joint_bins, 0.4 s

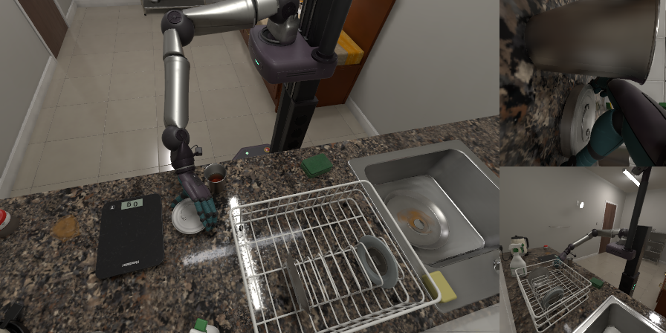R joints -5 97 65 72 -35 18 -119, 463 518 10, 43 51 -75, -74 67 3, 96, tips 15 -22 117, 21 117 117, 4 119 118, -13 119 114, -28 113 96. Torso joints 865. Camera 405 824 679, -19 -55 -82, -97 25 6

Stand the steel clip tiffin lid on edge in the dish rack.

128 128 128 128 128 128 128 255 129 132 130 128 122 131 128 124 130 128 122 132 129 124 131 128
